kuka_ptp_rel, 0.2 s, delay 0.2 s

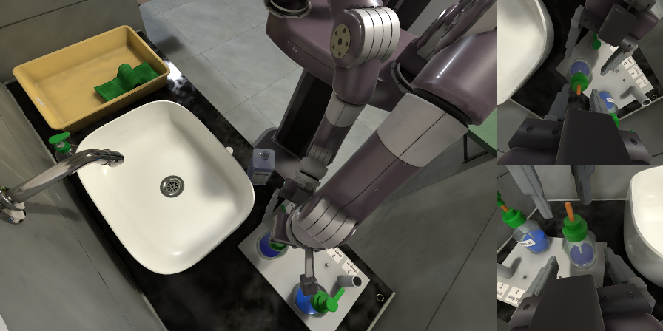R joints -52 64 33 72 48 -52 -10, 486 151 848, 85 15 -50, 18 -98 0, 89. L joints -4 43 27 70 0 40 -151, 533 161 935, 0 0 -100, -42 91 0, 41. Torso joints 779. Base. Camera 679 83 1476, -40 -16 -90, -59 79 13

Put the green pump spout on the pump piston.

R: PTP_REL {A1 3.07, A2 -10.35, A3 5.57, A4 10.72, A5 -10.64, A6 -2.90, A7 4.27}
L: PTP_REL {A1 -0.46, A2 -4.06, A3 2.48, A4 4.94, A5 -0.21, A6 -3.21, A7 8.16}
